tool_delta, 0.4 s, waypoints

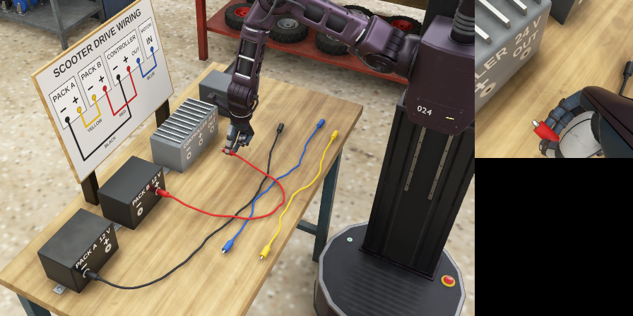R -27 1029 1135, -34 82 -47, 36 57 74, 12, tips 13 29 103, 20 53 105, 5 52 105, -9 36 47, -18 35 43. Base. Camera 1072, 0 68 73, 100 0 0

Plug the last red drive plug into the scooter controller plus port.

R552500505502494493488t502509497i499495499m500496498r500500500l500500500 B500500500
